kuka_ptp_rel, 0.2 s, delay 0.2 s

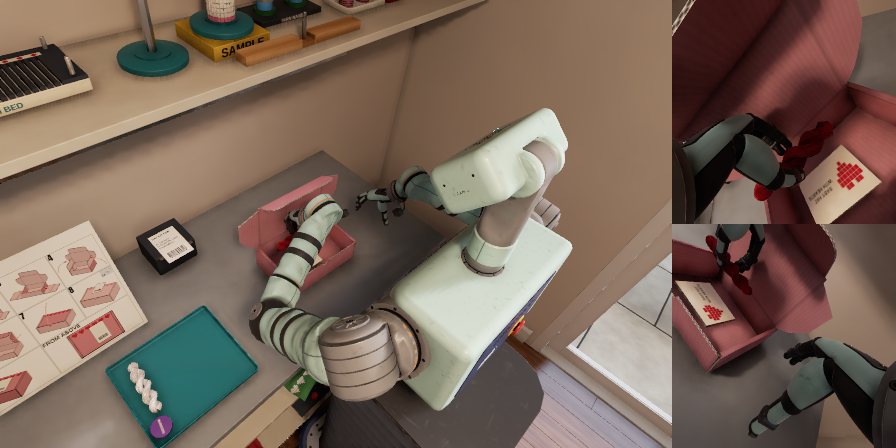R joints 9 43 -15 126 59 -94 54, 407 -249 132, 0 0 -100, 98 21 0, 81, tips 13 -11 103, 18 89 104, 3 90 105. L joints 47 9 -49 90 43 -110 98, 487 -32 124, 1 0 -100, -100 -1 -1, 29, tips 13 -17 104, 18 -59 105, 3 -60 105. Torso joints 323. Base. Camera -92 491 1017, 44 -52 -73, -68 -73 10

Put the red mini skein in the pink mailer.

R: PTP_REL {A1 0.04, A2 -0.03, A3 -0.06, A4 0.05, A5 -0.03, A6 -0.11, A7 0.10}
L: PTP_REL {A1 -0.07, A2 0.24, A3 -0.46, A4 -0.78, A5 -0.65, A6 1.53, A7 -0.43}
L: GRIP(14.8)
